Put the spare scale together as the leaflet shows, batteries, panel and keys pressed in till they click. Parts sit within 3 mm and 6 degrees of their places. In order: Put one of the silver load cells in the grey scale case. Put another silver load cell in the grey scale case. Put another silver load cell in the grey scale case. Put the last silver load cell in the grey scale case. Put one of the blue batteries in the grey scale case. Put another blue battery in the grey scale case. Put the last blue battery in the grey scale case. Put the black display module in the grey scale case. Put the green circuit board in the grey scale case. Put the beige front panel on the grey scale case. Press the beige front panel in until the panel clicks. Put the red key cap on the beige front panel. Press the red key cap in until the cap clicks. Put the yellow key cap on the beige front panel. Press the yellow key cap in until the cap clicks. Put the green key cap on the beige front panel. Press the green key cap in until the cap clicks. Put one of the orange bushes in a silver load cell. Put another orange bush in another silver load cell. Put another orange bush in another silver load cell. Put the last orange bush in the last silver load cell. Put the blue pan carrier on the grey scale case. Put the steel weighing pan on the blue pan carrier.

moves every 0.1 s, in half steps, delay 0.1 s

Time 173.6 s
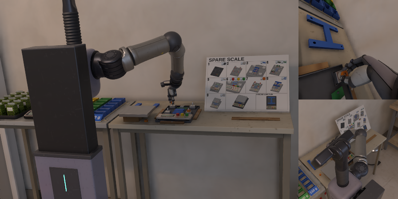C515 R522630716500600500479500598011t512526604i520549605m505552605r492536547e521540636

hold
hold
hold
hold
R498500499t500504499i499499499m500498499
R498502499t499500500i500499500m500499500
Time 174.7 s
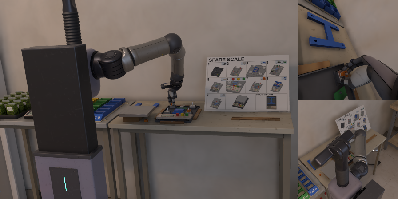C515 R522632716500600500479500598017t512524604i520552605m505554605r492536547e522542636

R458476541499500497500t500493500i500510500r500498505
R430482567500500496500r500499505
R410490583501500494500r500499504
R395494594501500494500r500500503
R386496593502500492500t501500500
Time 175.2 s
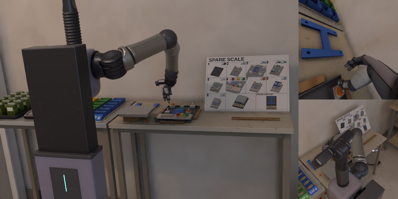C515 R514628724502600500479500598037t512515604i520564605m505564605r492534553e516537645

R377496588502500492500
R372498577502500492500
R362498553503500490500m501500500
R358500523503498490500
R360498481504498488500
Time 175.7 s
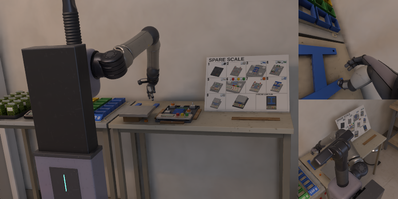C515 R491628741507600501479500598037t513515604i520564605m505564605r492534555e495533664

R372498442504500488500
R393498408503500490500
R412498385503502490500
R426498372502500492500
R436502366500500491500e412452478
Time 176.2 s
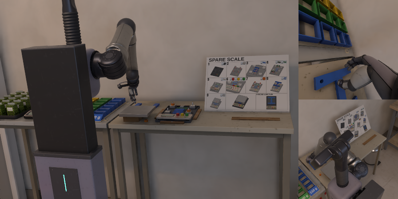C515 R467628731513599503479499598037t513515604i520564605m506564605r492534555e469521669

R445510366499500493500e442468480
R455520373499500493500e473484490
R468530399e503504504
R482534429500500496500e518518512
R491528459e520520513
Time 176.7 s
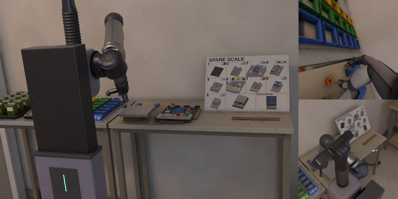C515 R456630707518598504479500598037t513515604i520564605m506564605r492534555e458515666

hold
hold
hold
hold
hold
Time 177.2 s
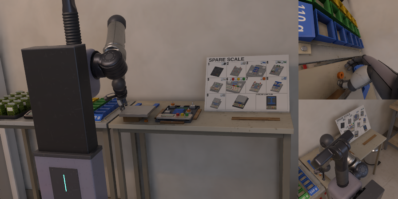C515 R455634702519598504479500598037t513515604i520564605m506564605r492534555e461518668

R501512498t500504500i500496500m500496500
R504524497t500512500i500488500m500488500
R504524497
R503518499t500503500i499497500m500497500
Rt500504499i499498499m499498499
Rt501508498i499497499m499496498r500500497
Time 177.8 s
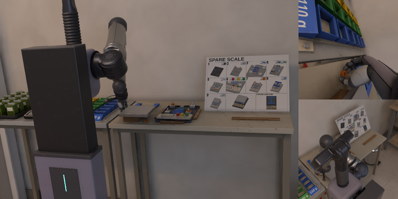C515 R456637702519598505479500598016t513525604i520554605m506554605r492534555e461520670

Rt501511497i499495499
hold
Rm500496499r500500498
R502500496m500495499r500500498
R500480496r500500498
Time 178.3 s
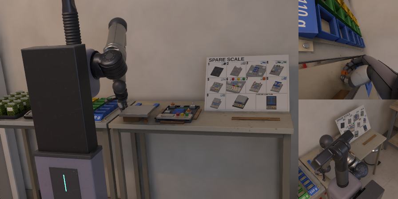C515 R456637702519598505479499598012t513528603i519552604m505553604r492534552e462521670

R498454495r500500498
R501418494t499505499r500500498
R510390490t499503500i500498500m500497499r500501498
R534378487t499503499
R559380484t500505499m500496499r500501499
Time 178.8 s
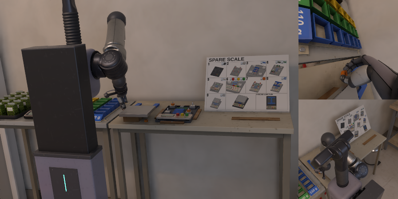C515 R456628701519598504479500598012t513527604i519551604m505553605r492534549e461512664

R586394480t500506499r500501499
R605410477
R623436473
R632460471
R637488469t500508498i500497500m500494498
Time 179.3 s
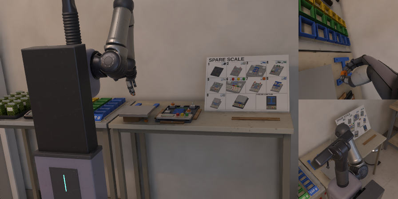C515 R473607697519598505479500598012t513527604i519551605m505553605r492536548e475496643

R639512470t500509497i500496499
R634538470t500510497
R626560472
R613578477m500493497
R595588483r500501499
